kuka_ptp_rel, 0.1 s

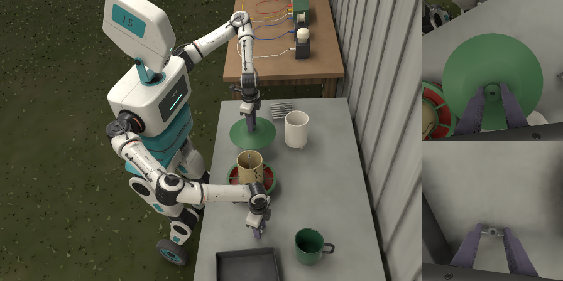R joints 83 29 -108 65 -86 68 -142, 566 -222 777, 0 0 -100, 3 100 0, 41. L joints 117 46 -125 121 99 -68 68, 381 202 907, 0 0 -100, 0 100 0, 30. Torso joints 359. Base. Camera 854 -876 2049, -39 59 -71, 90 42 -14

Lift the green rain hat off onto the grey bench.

R: PTP_REL {A1 -0.01, A2 -0.04, A3 0.01, A4 -0.06, A5 0.01, A6 0.02, A7 -0.02}
R: GRIP(29.5)
L: PTP_REL {A1 -3.53, A2 1.29, A3 -0.32, A4 -0.20, A5 -3.80, A6 1.18, A7 0.00}
L: GRIP(23.9)
